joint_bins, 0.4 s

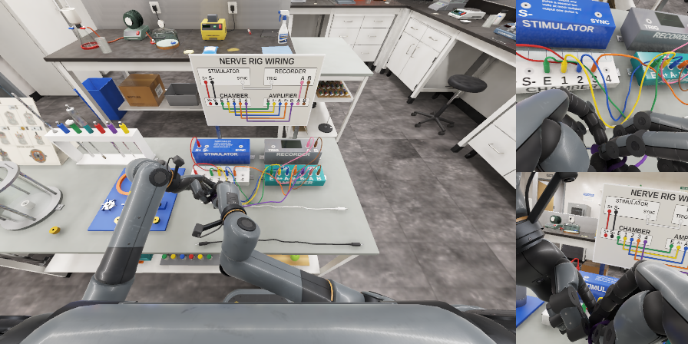R joints 5 13 -67 112 -42 -59 92, 420 141 156, 35 51 -78, 93 -9 36, 0, tips 14 39 123, 24 54 125, 6 57 125, -13 41 61. L joints -4 23 -5 126 54 -93 51, 427 147 133, -41 -69 -60, -84 3 54, 0, tips 15 -36 107, 25 -57 109, 6 -44 67, -13 -41 59. Torso joints 715. Base. Head 0 52. Camera 125 0 663, 62 0 -79, 0 -100 0

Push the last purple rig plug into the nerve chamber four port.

128 128 128 128 128 128 128 0 128 128 128 128 128 128 128 128 128 128 129 126 128 128 128 128 128 128 128 31 129 134 129 129 123 129 128 128 132 128 129 133 128 128 128 128 128 128
